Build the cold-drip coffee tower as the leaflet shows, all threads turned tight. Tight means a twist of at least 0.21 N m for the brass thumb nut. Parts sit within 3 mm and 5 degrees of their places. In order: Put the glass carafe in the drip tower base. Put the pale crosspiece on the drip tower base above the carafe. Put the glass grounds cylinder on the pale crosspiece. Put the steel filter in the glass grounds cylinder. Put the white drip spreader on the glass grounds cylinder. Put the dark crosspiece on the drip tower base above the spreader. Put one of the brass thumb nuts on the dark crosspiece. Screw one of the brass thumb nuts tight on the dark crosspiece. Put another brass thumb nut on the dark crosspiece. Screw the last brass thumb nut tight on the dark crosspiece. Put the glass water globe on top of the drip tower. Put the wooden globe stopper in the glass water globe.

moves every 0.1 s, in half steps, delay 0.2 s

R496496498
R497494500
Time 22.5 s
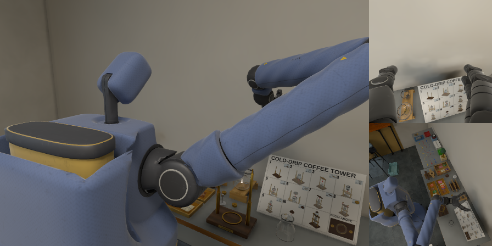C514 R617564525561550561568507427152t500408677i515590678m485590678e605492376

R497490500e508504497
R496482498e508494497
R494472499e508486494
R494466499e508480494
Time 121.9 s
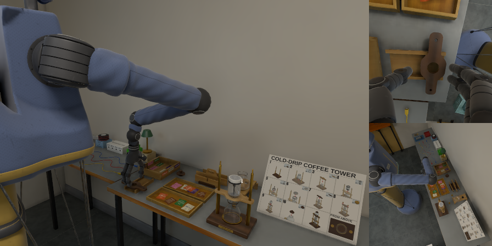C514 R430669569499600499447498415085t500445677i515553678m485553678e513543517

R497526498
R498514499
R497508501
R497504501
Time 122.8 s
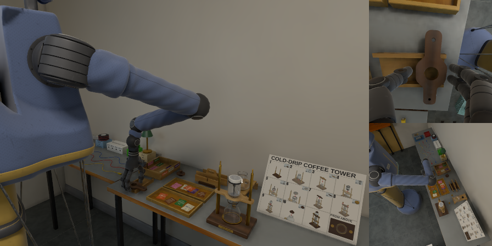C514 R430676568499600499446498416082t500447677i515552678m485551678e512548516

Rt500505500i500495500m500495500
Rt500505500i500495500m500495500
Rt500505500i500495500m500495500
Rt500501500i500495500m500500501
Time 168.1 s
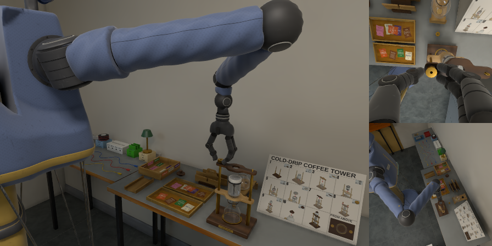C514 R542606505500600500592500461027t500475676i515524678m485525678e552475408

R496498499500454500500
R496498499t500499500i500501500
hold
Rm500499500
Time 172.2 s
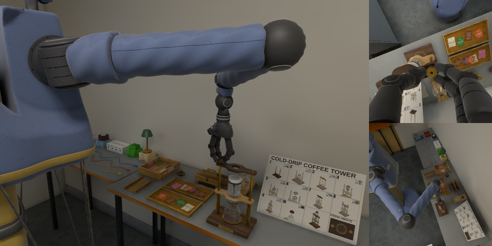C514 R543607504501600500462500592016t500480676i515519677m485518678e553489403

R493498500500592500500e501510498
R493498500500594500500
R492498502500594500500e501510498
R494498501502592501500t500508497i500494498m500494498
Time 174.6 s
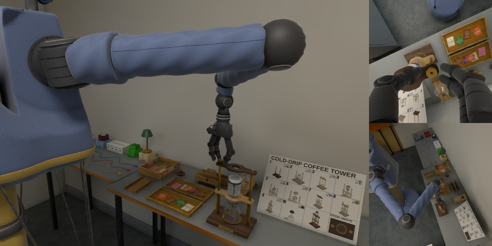C514 R542606504500600500436500577042t500467676i515532678m485532678e553488403

R497498501500406500500
R498496503500406500500
R496496502501408498500e498492499
R496496502501406498500
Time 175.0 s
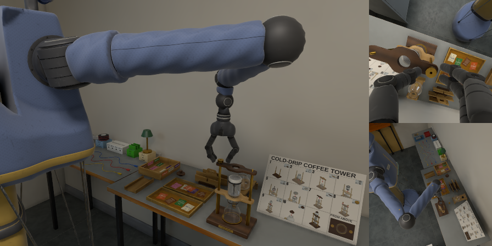C514 R543606504500600500401500516042t500467676i515532678m485532678e553486403

R496496502498408499500
R496498502498408499500e501492503
R496498502500408500500
R497496501500406500500e499492502
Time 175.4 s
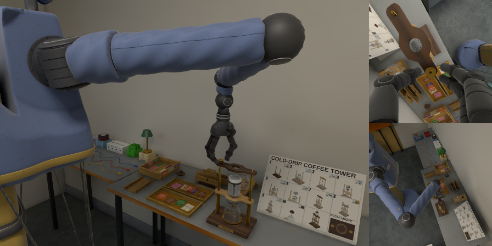C514 R543606505500600500416500447042t500467676i515532678m485532678e553484405

R496496499498406499500
R494496501499408497500e499490502
R494498501500406500500
R494496501500406500500
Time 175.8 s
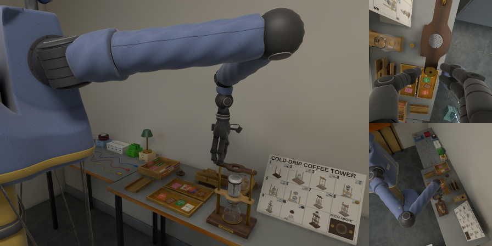C514 R542606505500600500472500404042t500467676i515532678m485532678e553481406

R496496499500406500500t500504500i500496500m500496500e498490499
R494498498500408500500i500495500m500495500
R493498500500408500500t500504500m500495500
R496500499498406499500t500504500i500495500m500495500e499492504
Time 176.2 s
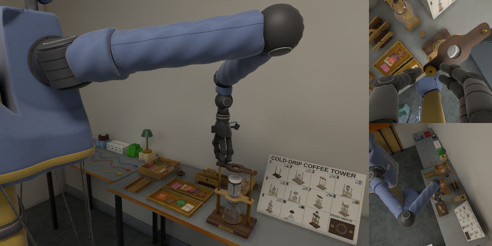C514 R542606505500600500542500409036t500470676i515529678m485529678e552479406

R497498498498406499500t500501500i500499500m500499500
R496498499500406500500t500505499i500496499m500496499e498490499
R496500499500406500500t500501500i500499500m500499500
R497498498500416500500t500506499i500495499m500495499
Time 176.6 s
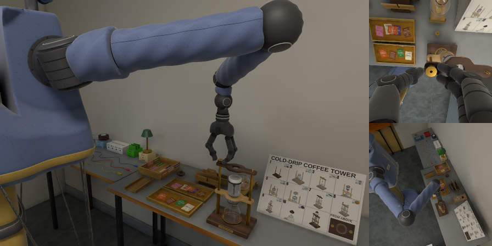C514 R542606504500600500592500460029t500473676i515525678m485525678e552476407

R497498498500452500500t500499500i500501500m500501500
R497496501500486500500t500504499i500497499m500496499
R497496501t500498501i500500501m500501501
Rt500499501i500500501
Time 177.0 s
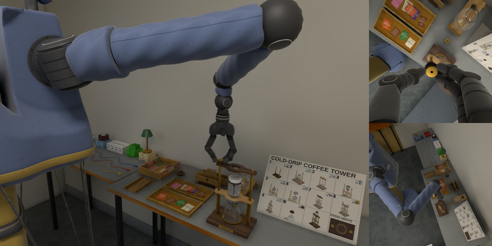C514 R542607504500600500600500499024t500476676i515523677m485523677e552475407

Rt500502501i500497501m500497501
Rt500504500i500495500m500495500
Rt500505500i500495500m500494500
Rt500499500i500500499m500494500
Rt500501499i500498499m500499499
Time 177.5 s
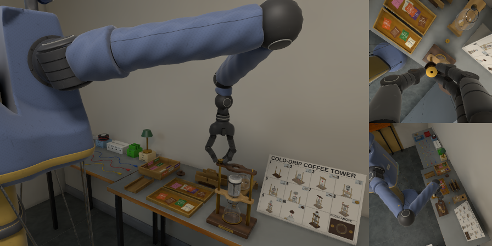C514 R542606504500600500600500499019t500478677i515521679m485519679e552475407

R496498499t500507498i500494498m500496498
Rt500512496i500490497m500493497
hold
R496496499501508498500
R497496501501544498500e500504500
R497496501500578500500m500493497
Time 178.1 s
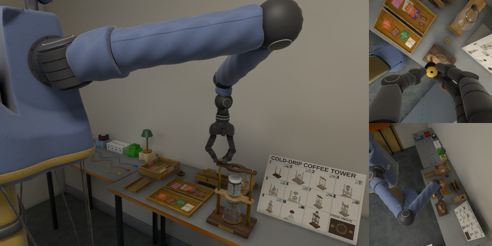C514 R542607504500600500600500497017t500480676i515520678m485518678e552475407

R497496501500592500500i500491497m500492497
R497496501500594500500t500512496i500490497e502514497
R499498502500594500500t500513495i500489496m500491497
R500498500500592500500t500514494i500488496
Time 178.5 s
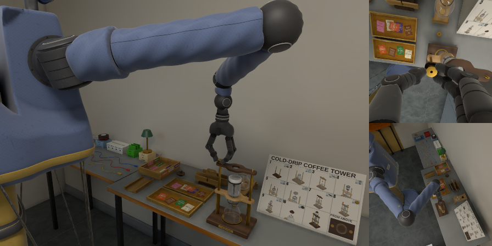C514 R542607505500600500577500436016t500479676i515520678m485517677e552477407

R498496499500594500500i500489496e502516494
R498498499500594500500
R498496499501594498500e501512491
R499496497501594498500
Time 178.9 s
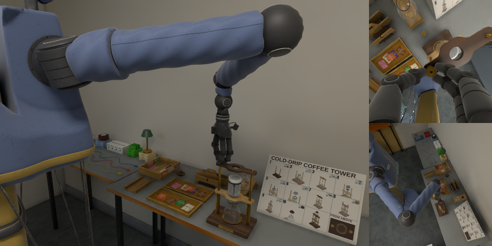C514 R542607505500600500516500401016t500479676i515519678m485516677e553480406

R499496497500594500500e501510491
R499496497500592500500
R499496497500594500500
R501498496500594500500e501512491
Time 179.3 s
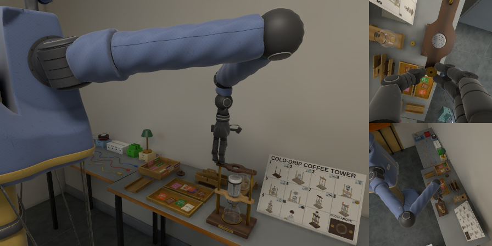C514 R542607505500600500439500421016t500479676i515519678m485516677e553482405

R501496496500594500500
R499496497501594498500
R499498497501594498500e500512493
R498496496500594500500
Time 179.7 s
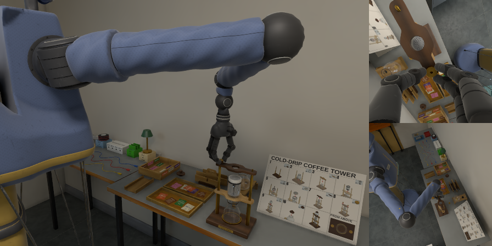C514 R542607505500600500404500472016t500479676i515519678m485517678e553485404

R498496496500594500500
R498498496500594500500e501512491
R496496495500594500500
R495496497500594500500e501510496
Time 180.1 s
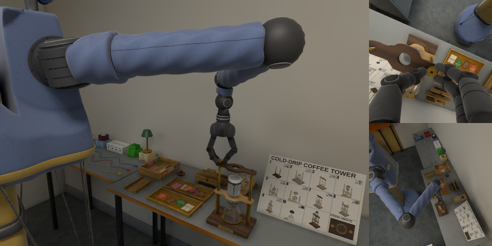C514 R543607504500600500410500543016t500480676i515519678m485517678e553487403

R495498497500592500500
R494498498500592500500e501510496
R494496498500594500500
R494496498500594500500
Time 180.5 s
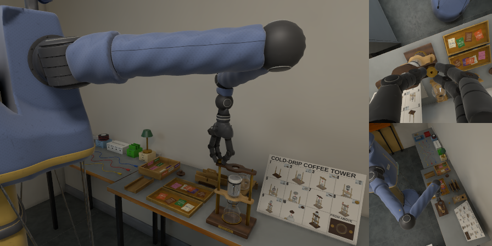C514 R542607504500600500460500592016t500480676i515519678m485517678e553489403

R494498501501594498500e501510496
R494496501501594498500
R494496501502594501500
R494498501502594501500t500509497i500493498m500494498e499510497
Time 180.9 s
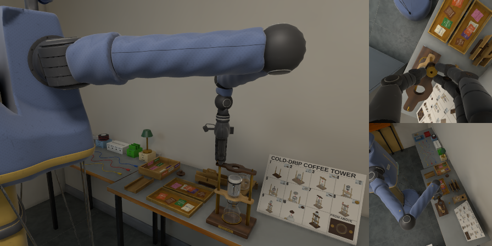C514 R542607503501600500531500595016t500480676i515519678m485517678e553491402

R496498502500594500500t500502500i500498500m500498500
R495496504500590500500t500499500i500501500m500501500
R496498502500558500500t500498500i500502500m500503500
Rt500497499i500504499m500504499
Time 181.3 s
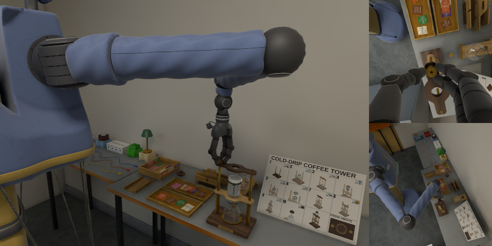C514 R542607504500600500586500552018t500478677i515520678m485518678e553493402

Rt500495500i500506500m500507500
R496496499500500500500t500489500i500510500m500512500
R496496499t500492500
Rt500495500
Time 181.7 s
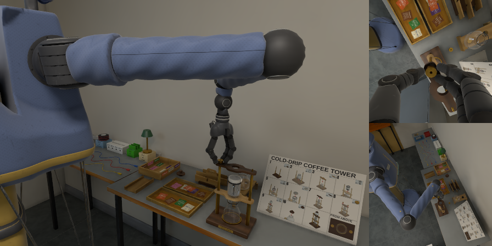C514 R542607504500600500590500544031t500472676i515526678m485525678e553494402

R497496501500490500500e500496493
R497496501500456500500e499492497
R497496501500424500500
R498494499500410500500
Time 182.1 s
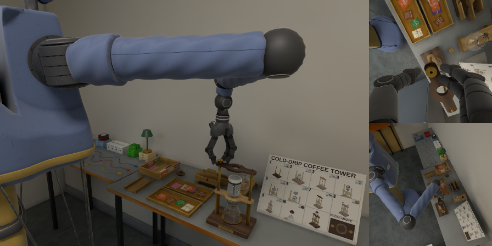C514 R542607504500600500582500557042t500467676i515531678m485531678e553492402

R498496499501408498500e498492496
R498494499501406498500
R498494499498406499500
R499494502498408499500e499494504
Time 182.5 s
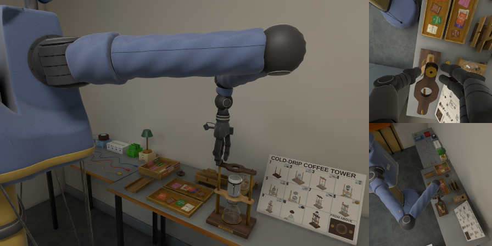C514 R542606503500600500517500599042t500467676i515531678m485532678e553491402

R499496502498408499500
R497496501498406499500
R498496499500408500500e498494499
R498496499500408500500
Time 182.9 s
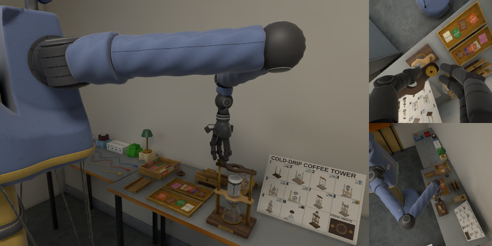C514 R542606504500600500456500590042t500467676i515531678m485532678e553489402

R499496502500406500500e499492502
R496498502498406499500
R496496502498408499500
R496496502500408500500e499494502
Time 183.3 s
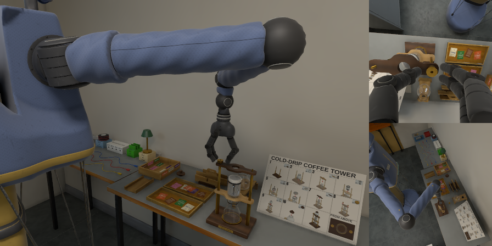C514 R543606504500600500408500539042t500467676i515531678m485532678e553487403

R497498501500406500500
R497498501499408497500e499490502
R496496502499408497500
R495496504500408500500t500503500i500497500m500497500
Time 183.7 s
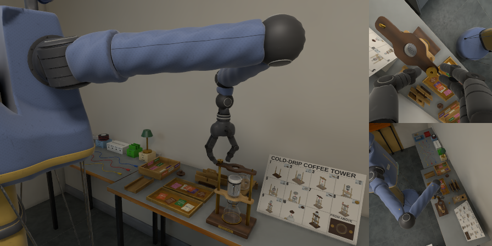C514 R543606504500600500405500469042t500467676i515531678m485532678e553485404

R496498502500408500500t500504500i500496500m500496500e499492502
R497498501498408499500t500504500i500496500m500496500
R494496501498408499500t500504500i500496500m500496500
R493500500500408500500t500504500i500496500m500496500e499496502
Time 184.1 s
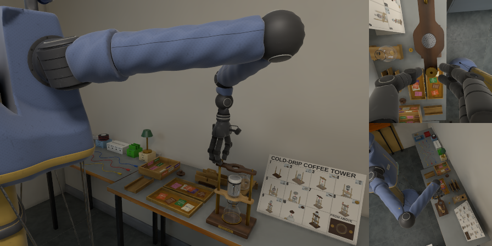C514 R543606505500600500449500414035t500471676i515528678m485528678e553482405

R496500499500408500500t500500501i500500501m500500501
R496498499500408500500t500504499i500497499m500497499
R496498499500408500500t500502500i500498500m500498500e498488503
R496498499500436500500t500505499i500496499m500496499
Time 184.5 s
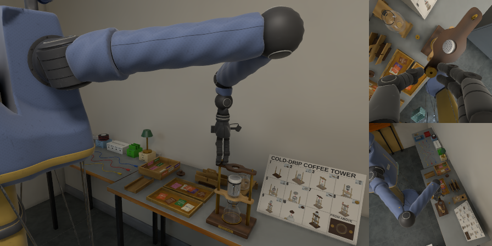C514 R542607505500600500518500402030t500473677i515526678m485526678e553481406

R494496501500474500500t500499501i500500501m500501501
Rt500499501i500500501m500500501
R497496501
Rm500499500
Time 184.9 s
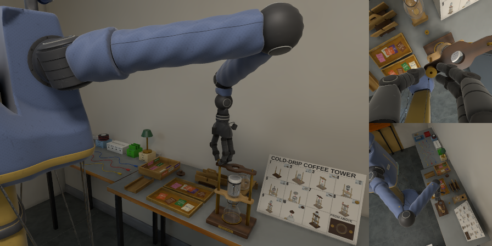C514 R542607505500600500546500411027t500475677i515524678m485524678e552479406

hold
R493498503t500503500i500497500m500497500
Rt500506500i500494500m500494500
Ri500494500
Rt500506500i500499500m500494500
Rt500508497i500493498m500494498
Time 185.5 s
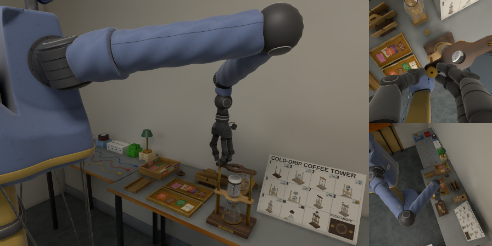C514 R541607505500600500546500411020t500478677i515522679m485521679e552479407

Rt500518492i500485494m500486494
Rt500528486i500476490m500478490
R496496499t500528485i500476490m500477490
Rt500529485m500476490
hold
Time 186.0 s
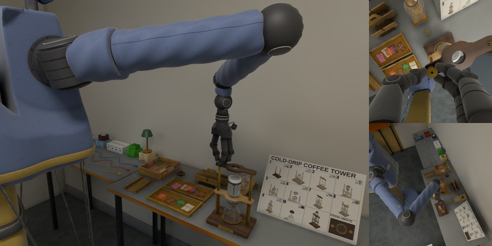C514 R541607505500600500546500411014t500482676i515519678m485519678e552479407

Rt500528486
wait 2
R496496499501540498500
R497496501501580498500
R498496499500592500500e502514494
R498496499502594501500
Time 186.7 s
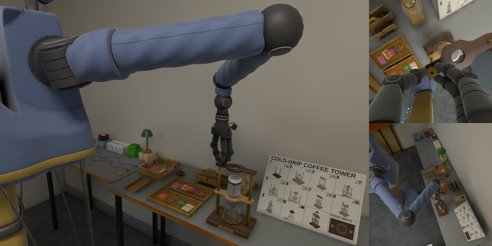C514 R542607505500600500526500404014t500482676i515518678m485519678e553480406

R498496499502594501500
R497496498500594500500e502514494
R497496498500594500500
R497496498501594498500e501510488
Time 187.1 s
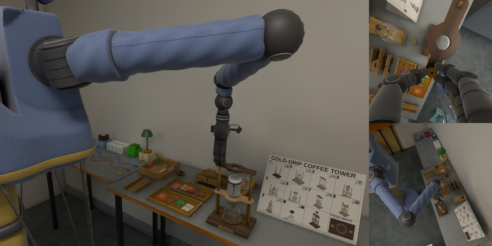C514 R542607505500600500457500410014t500481676i515518678m485519678e553483406

R497496498501594498500
R497496498502594501500
R495496497502594501500e500512490
R495496497500594500500
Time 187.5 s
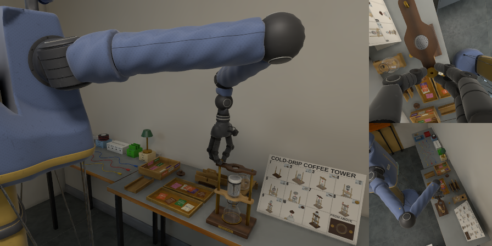C514 R543607505500600500409500460014t500481676i515518678m485518678e553485404

R495496497500592500500
R497496498500590500500e501512488
R497496498500578500500
R496496499500568500500
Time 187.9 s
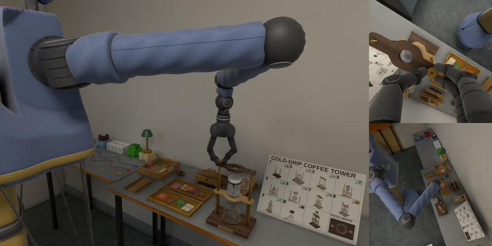C514 R542607504500600500405500530014t500482676i515518678m485519678e553487403

R496496499501566498500e500504493
R496496499501564498500
R496496499500564500500e500500500
R496496499500566500500e499484502
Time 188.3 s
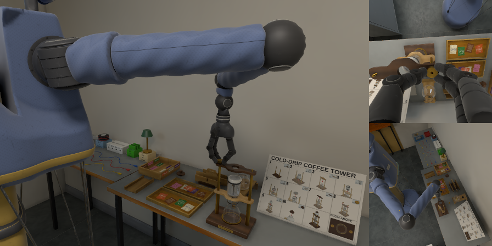C514 R542607504501600500433500574014t500482676i515518678m485519678e553488402

R496496499500566500500
R494496498500556500500e500500493
R497496498500532500500
hold
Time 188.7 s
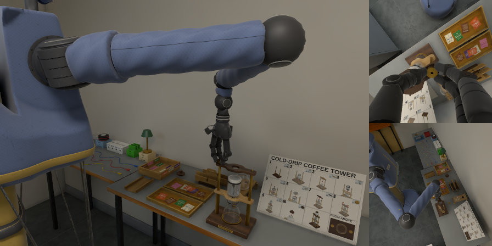C514 R542607503500600500476500597014t500482676i515518678m485519678e553486403

hold
R496496499500514500500
R496496499500526500500
R496496499500520500500m500474489
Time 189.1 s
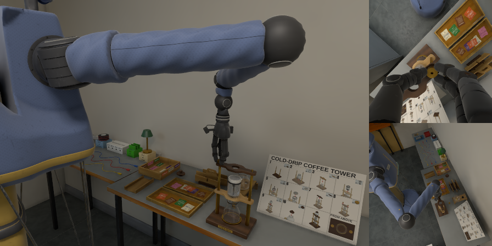C514 R542607503500600500486500599014t500482676i515517678m485519678e553486403

hold
hold
Rt500522490i500484494m500480492
Rt500508497i500495498m500493498
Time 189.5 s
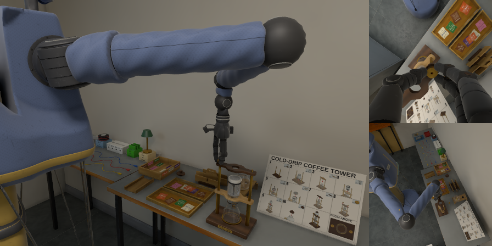C514 R542607503500600500496500600014t500482676i515517678m485520678e553487403

Rt500499500i500501500m500501500
Rt500498500i500502500m500502500
Rt500497500i500503500m500502500
Rt500496500i500504500m500503500
Rt500490500i500510500m500508499
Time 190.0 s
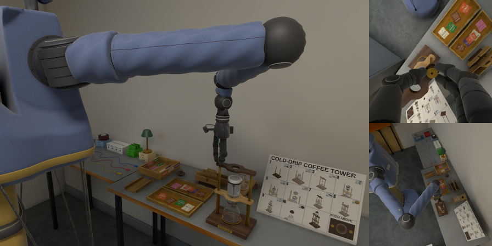C514 R542607503500600500497500600020t500479677i515520678m485523679e553487403

Rm500508499
Ri500506500m500505499
Rm500501500
hold
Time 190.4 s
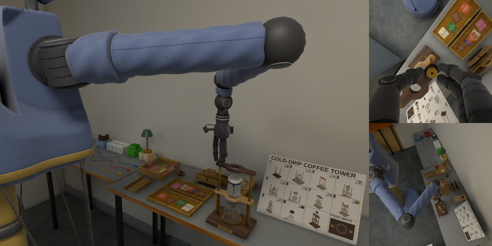C514 R542607503500600500497500600037t500470677i515529678m485530678e553487403

hold
R496480499
R497464501500498500500t500501500i500499500e497480491
R504456508503494495500m500499500e495466494
R513460516505486489500e495470497
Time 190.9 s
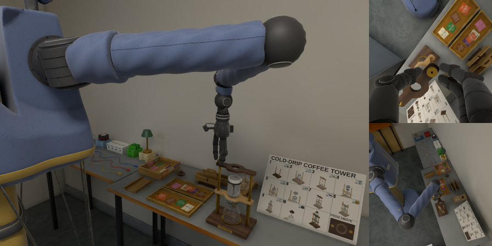C514 R542603503500600500496500600038t500469677i515530678m485530678e552485402

R528472534509472480500m500499500
R543490551513460470500
R552512562512454465500
R554536566508452467500e507522524
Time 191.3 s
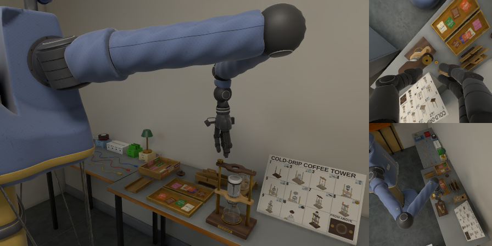C514 R549598511514599509476495597036t500470677i515529678m485529678e552480403

R550554568504452473500e508524537
R545566565499456480500
R539574560496460485500
R532580553492462490500
